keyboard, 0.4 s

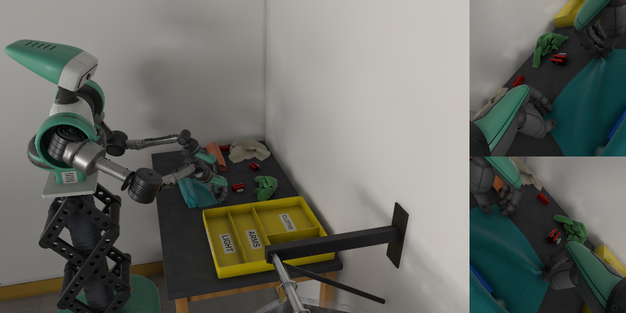R -100 1053 1624, 0 100 1, 84 -1 55, 0, tips 15 39 125, 20 51 126, 3 50 125, -12 47 121, -28 49 109. L -145 1053 1804, 1 100 0, -100 1 6, 16, tips 15 -32 125, 20 -63 126, 4 -63 126, -13 -67 122, -29 -68 110. Base. Camera 1069, -1 47 88, 100 3 0

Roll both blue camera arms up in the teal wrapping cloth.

L> d2 s1 z26 thumb 0 5 -1 index 0 -4 -1 middle 1 -2 -2 little 0 -1 0
